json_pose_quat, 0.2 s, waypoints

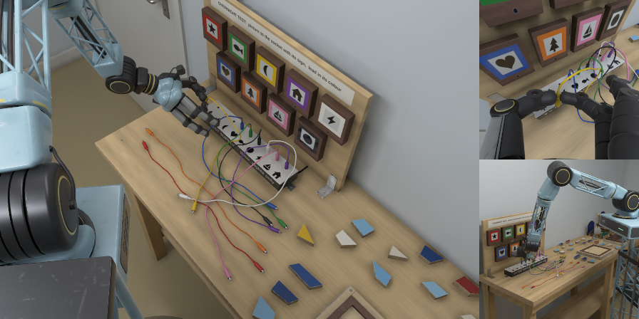R 683 -280 149, 7 -83 -56, -99 -2 -10, 4, tips 0 -16 158, 30 94 176, 0 11 161, -30 94 176. Base. Camera -302 -284 1156, 60 -6 -80, -10 -99 0
{"arm": {"position": [0.683, -0.280, 0.149], "rotation": [0.296, 0.614, -0.634, 0.365], "gripper": 0.004, "thumb": [0.000, -0.016, 0.158], "index": [0.030, 0.094, 0.176], "middle": [0.000, 0.011, 0.161], "ring": [-0.030, 0.094, 0.176]}, "base": [0.000, 0.000, 0.000]}

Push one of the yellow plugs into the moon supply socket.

{"arm": {"position": [0.688, -0.311, 0.146], "rotation": [0.402, 0.545, -0.632, 0.376], "gripper": 0.000, "thumb": [0.000, 0.004, 0.143], "middle": [0.000, -0.019, 0.137]}}
